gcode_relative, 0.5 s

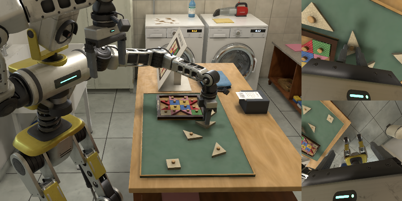R 340 -33 438, 0 0 -100, 0 -100 0, 110. L 454 462 38, 0 0 -100, 64 -77 0, 25. Base. Camera 876 -600 743, -50 72 -48, 83 56 -1

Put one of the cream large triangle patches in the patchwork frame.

T2 G91 G1 X-0.1 Y0.1 Z-3.0
